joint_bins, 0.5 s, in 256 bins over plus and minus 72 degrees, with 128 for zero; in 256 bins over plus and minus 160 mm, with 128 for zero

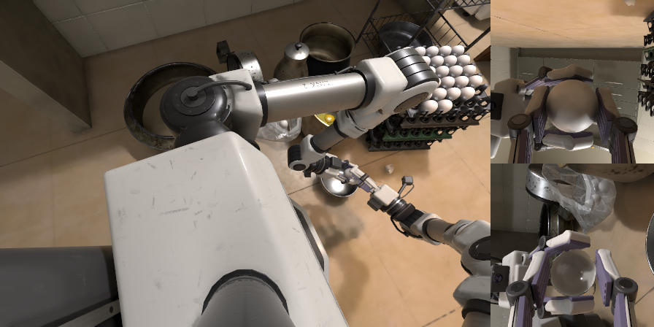R joints 87 -18 66 88 -74 97, 502 121 210, -25 94 -26, 30 -18 -94, 43. L joints 90 -5 120 -23 97 -12, 497 123 209, 82 -47 -34, 49 87 -1, 42. Torso joints 89. Camera 74 53 875, 13 34 -93, 93 -36 0

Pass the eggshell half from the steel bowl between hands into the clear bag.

128 128 128 128 128 128 170 128 128 128 128 128 128 109 128
